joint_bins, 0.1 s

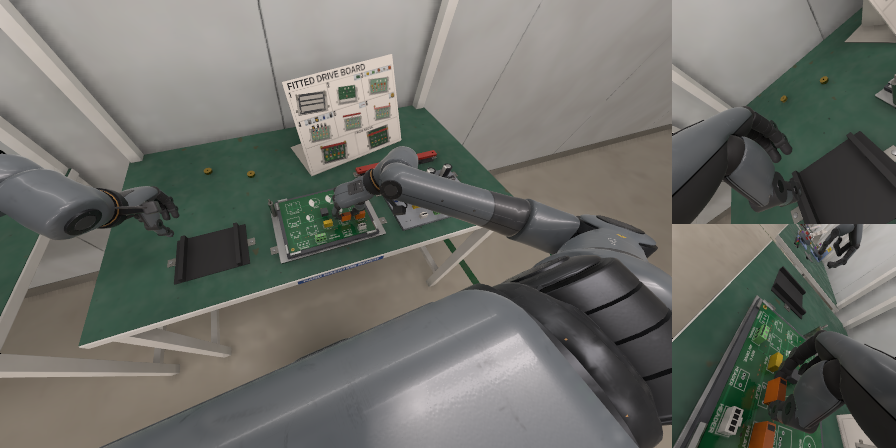R joints 6 66 -24 128 73 -52 -35, 471 -193 48, 19 -1 -98, 28 96 4, 12, tips 16 27 123, 25 65 125, 6 45 63, -14 43 56. L joints 67 91 -71 117 -113 51 -129, 527 229 150, 1 0 -100, -100 6 -1, 35, tips 17 -21 124, 26 -72 125, 6 -72 125, -13 -40 66. Torso joints 648. Base. Head -21 56. Camera 116 -26 578, 52 -20 -83, -36 -93 0

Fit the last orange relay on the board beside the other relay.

128 127 126 128 124 129 129 0 128 128 128 128 128 128 128 128 128 128 128 128 128 128 128 128 128 128 128 92 128 128 128 128 128 128 128 128 128 128 128 128 128 128 128 128 128 128
